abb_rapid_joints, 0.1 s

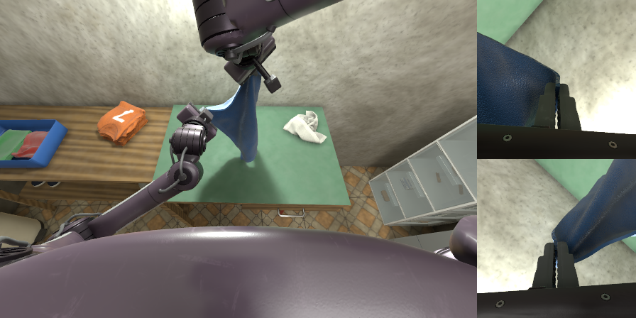R joints 143 -1 -129 101 -63 7 144, 573 -47 478, 65 -23 -73, -41 69 -59, 2. L joints 16 30 -52 122 52 -61 -43, 554 118 339, 90 1 -44, 33 64 69, 3. Torso joints 844. Base. Head 0 60. Camera 123 1 778, 50 0 -87, 0 -100 0
T_ROB_R: MoveAbsJ [143.1,-1.1,-128.7,100.8,-63.4,6.5,143.8], vmax, fine, tool0;
T_ROB_R: g_MoveTo 2.4;
T_ROB_L: MoveAbsJ [15.9,30.2,-51.7,122.0,51.6,-60.6,-42.8], vmax, fine, tool0;
T_ROB_L: g_MoveTo 2.6;
Set_torso [844.3];
Set_base [0.0,0.0,0.0];
Set_head [-0.1,60.1];

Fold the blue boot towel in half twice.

T_ROB_R: MoveAbsJ [144.5,-0.5,-129.3,104.7,-61.0,2.7,140.5], vmax, fine, tool0;
T_ROB_R: g_MoveTo 0.0;
T_ROB_L: MoveAbsJ [16.0,33.7,-48.6,124.8,46.0,-64.0,-44.1], vmax, fine, tool0;
T_ROB_L: g_MoveTo 0.0;
Set_head [0.0,60.0];
